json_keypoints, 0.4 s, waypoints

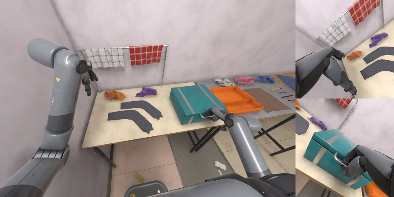R 437 -490 119, 27 0 -96, 96 -1 27, 0, tips 17 43 120, 24 54 122, 6 54 122, -13 57 120. L 573 197 377, 0 0 -100, -100 0 0, 96, tips 17 13 122, 29 -106 123, 6 -107 125, -18 -107 121. Base. Head -10 45. Camera 130 -15 683, 70 -12 -71, -17 -98 0
{"right": {"points": [404.2, -489.6, 234.6, 426.9, -489.8, 116.4, 446.2, -489.9, 121.7], "thumb": [17.3, 42.7, 120.4], "index": [24.2, 54.0, 122.5], "middle": [5.6, 53.8, 122.0], "ring": [-13.5, 57.1, 119.9]}, "left": {"points": [572.7, 196.8, 497.2, 514.7, 196.9, 377.2, 630.7, 196.9, 377.2], "thumb": [16.8, 12.7, 122.0], "index": [29.1, -106.0, 123.5], "middle": [5.6, -106.9, 124.6], "ring": [-18.0, -107.0, 121.0]}, "base": [0.0, 0.0, 0.000], "head": [-0.174, 0.786]}

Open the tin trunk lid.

{"right": {"points": [404.3, -489.3, 272.5, 432.0, -489.5, 155.3, 451.0, -489.7, 161.5], "thumb": [18.4, 53.1, 116.4], "index": [24.2, 47.7, 120.3], "middle": [5.6, 54.0, 122.6], "ring": [-13.7, 55.2, 119.2]}, "left": {"points": [573.2, 197.3, 496.7, 515.2, 197.3, 376.7, 631.2, 197.3, 376.6]}, "base": [-0.1, 0.0, 0.000]}
